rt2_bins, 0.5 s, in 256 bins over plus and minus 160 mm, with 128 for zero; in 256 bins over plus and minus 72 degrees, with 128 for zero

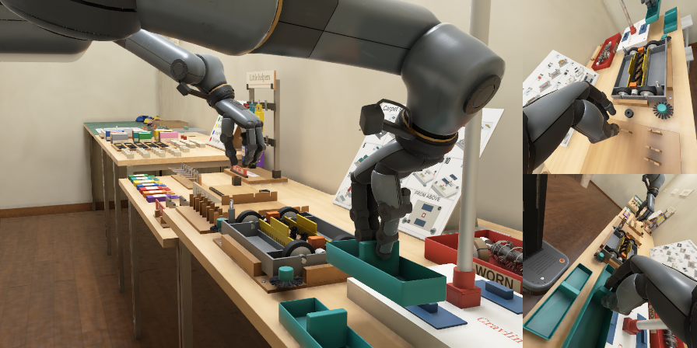R 428 -319 947, 0 -1 -100, 3 100 -1, 6, tips 16 34 123, 24 57 125, 6 58 124, -13 41 59. L 448 260 973, -1 0 -100, -68 73 1, 16, tips 16 -30 124, 25 -63 124, 6 -63 124, -13 -40 66. Base. Camera 84 -846 1130, 34 92 -16, 94 -35 0

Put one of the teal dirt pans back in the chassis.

0 138 208 146 128 128 128 255 128 128 128 128 128 128 128 128 128 128 130 127 128 128 128 128 128 128 212 128 128 128 128 128 128 128 128 128 128 128 128 128 128 128
